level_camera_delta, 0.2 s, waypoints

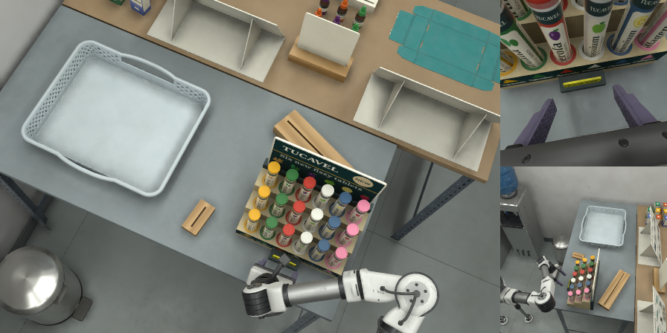R 190 1552 315, 33 81 49, 91 -13 -39, 81. Base. Camera 2494, 7 93 37, 100 -7 0

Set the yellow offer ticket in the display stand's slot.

R479488493509505485500 B500500500
